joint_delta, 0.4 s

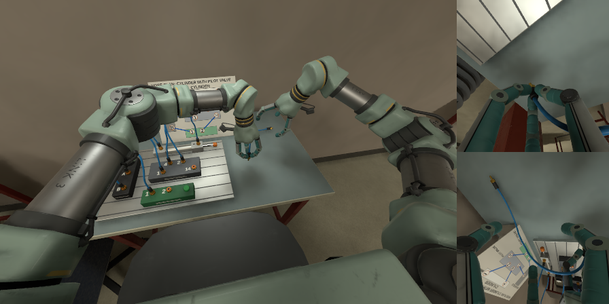R joints 77 54 -64 96 -126 97 54, 582 -284 189, 33 27 -91, -72 70 -5, 106, tips 0 -64 147, 52 30 147, -51 30 146. L joints 95 -9 -102 67 -97 87 44, 481 -164 124, -10 -16 -98, 99 -6 -9, 8, tips 0 12 146, 10 -5 146, -11 -7 146. Torso joints 328. Base. Head -10 48. Camera 104 -17 581, 66 -11 -75, -17 -98 0

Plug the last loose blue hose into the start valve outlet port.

R505530485381603484172468t500512500i484490500m518490500 L600548525593523544356492t500487494i483509489m517510489 B500500500
